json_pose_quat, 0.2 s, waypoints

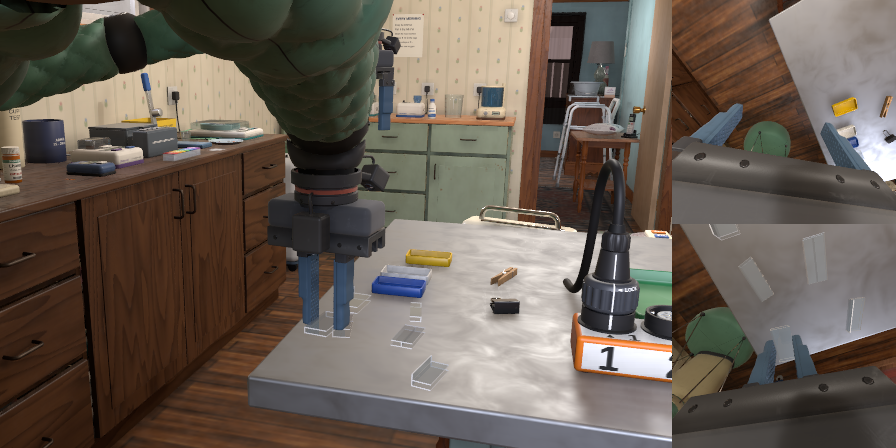R 492 -397 51, 1 0 -100, 49 -87 0, 24. L 852 0 210, 0 0 -100, 0 -100 0, 110. Camera 115 -923 300, 58 78 -23, 81 -59 1
{"right": {"position": [0.492, -0.397, 0.051], "rotation": [0.000, 0.968, 0.252, 0.003], "gripper": 0.024}, "left": {"position": [0.852, 0.000, 0.210], "rotation": [0.001, -1.000, 0.000, 0.001], "gripper": 0.110}}

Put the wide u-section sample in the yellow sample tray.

{"right": {"position": [0.524, -0.377, 0.075], "rotation": [0.000, 0.985, 0.173, 0.003], "gripper": 0.016}}
